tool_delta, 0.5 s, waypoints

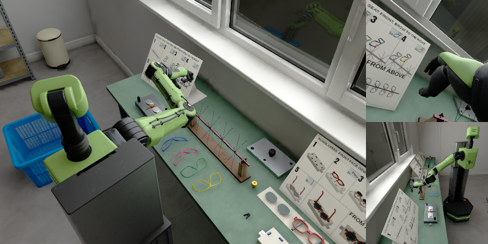R -24 954 1287, 31 93 17, 81 -36 46, 50, tips 15 15 124, 24 79 126, 6 79 125, -10 40 66. Base. Camera 1151, -2 69 72, 100 3 0

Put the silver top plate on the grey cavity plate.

R500500500500500500501t500500500i500500500m500500500r500500501 B500500366
